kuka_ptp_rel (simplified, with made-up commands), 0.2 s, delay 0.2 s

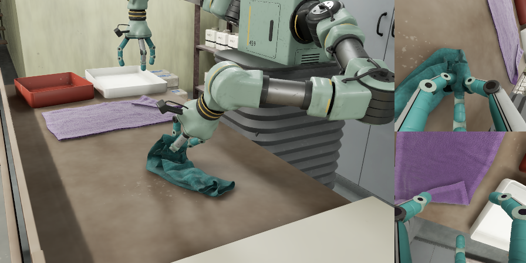R joints 116 59 -113 121 -109 100 -58, 410 -294 155, 0 1 -100, -9 -100 -1, 107, tips 0 -62 147, 53 31 147, -53 31 147. L joints 56 62 -58 102 -95 74 -70, 495 240 77, 16 -66 -73, 16 -71 68, 6, tips 0 9 147, 11 -6 147, -9 -7 147. Torso joints 330. Base. Camera 838 1010 440, -42 -83 -37, -89 45 2

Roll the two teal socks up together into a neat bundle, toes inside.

R: GRIP(107.2)
L: PTP_REL {A1 -8.95, A2 1.20, A3 4.90, A4 -0.42, A5 9.39, A6 -8.81, A7 -4.56}
L: GRIP(0.2)
